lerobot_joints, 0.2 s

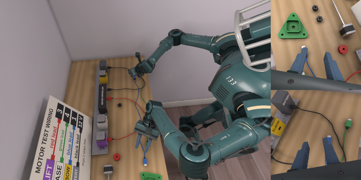R joints 79 32 -88 93 -140 100 108, 575 -229 112, 45 -51 -73, -76 -65 -2, 31. L joints 103 37 -118 108 -111 98 144, 469 271 111, 21 58 -78, 95 -31 2, 38. Torso joints 364. Base. Camera 447 596 936, 9 -63 -77, -99 -11 -2
{"right_j1.pos": 79.0, "right_j2.pos": 31.8, "right_j3.pos": -88.4, "right_j4.pos": 92.8, "right_j5.pos": -140.5, "right_j6.pos": 100.4, "right_j7.pos": 108.4, "right_grip.pos": 28, "left_j1.pos": 102.6, "left_j2.pos": 36.8, "left_j3.pos": -117.9, "left_j4.pos": 108.3, "left_j5.pos": -110.6, "left_j6.pos": 97.7, "left_j7.pos": 143.9, "left_grip.pos": 34, "t1.pos": 364.1, "forward.pos": 0.0, "left.pos": 0.0, "turn_left.pos": 0.0}

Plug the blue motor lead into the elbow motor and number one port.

{"right_j1.pos": 80.9, "right_j2.pos": 31.7, "right_j3.pos": -92.1, "right_j4.pos": 90.1, "right_j5.pos": -136.1, "right_j6.pos": 102.4, "right_j7.pos": 115.7, "right_grip.pos": 28, "left_j1.pos": 100.9, "left_j2.pos": 37.1, "left_j3.pos": -117.6, "left_j4.pos": 106.8, "left_j5.pos": -107.5, "left_j6.pos": 100.2, "left_j7.pos": 150.3, "left_grip.pos": 34, "t1.pos": 363.3, "forward.pos": 0.1, "left.pos": 0.0, "turn_left.pos": 0.0}
